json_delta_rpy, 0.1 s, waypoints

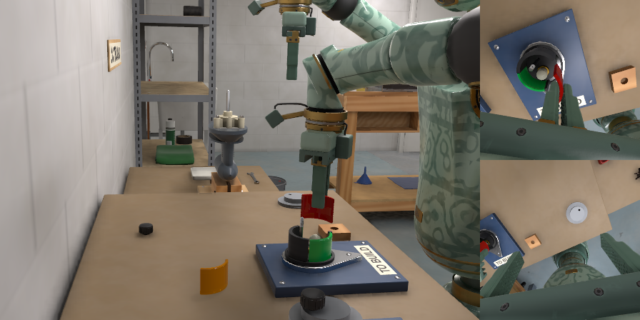R 443 -11 309, 0 0 -100, 0 -100 0, 110. L 389 268 116, 1 0 -100, -32 -95 0, 5. Base. Camera 449 1120 375, 9 -97 -22, -100 -9 2

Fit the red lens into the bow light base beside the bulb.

{"right": {"position": {"x": -0.2, "y": -0.1, "z": -0.2}}, "left": {"position": {"x": 1.3, "y": 2.6, "z": -37.2}, "rotation": {"roll": 0.0, "pitch": 0.1, "yaw": 0.1}, "grip": 0.00}}
